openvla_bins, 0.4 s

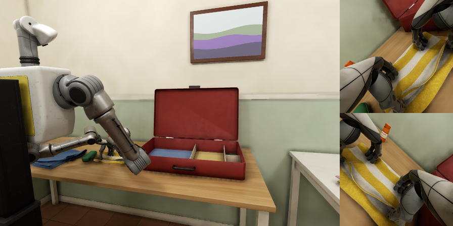R -300 319 1284, 3 99 15, 5 -15 99, 55, tips 12 13 133, 25 84 135, 7 84 135, -12 85 131. L -459 318 1333, 2 99 15, -51 14 -85, 66, tips 11 -6 132, 25 -91 134, 7 -85 135, -12 -84 131. Base. Camera 509, -2 -99 -14

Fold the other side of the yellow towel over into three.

128 130 124 128 128 128 94 128 136 127 128 123 127 128 126 128 128 123 128 126 130 124 128 128 128 0 132 97 122 127 148 125 128 141 126 128 133 128 128 128 128
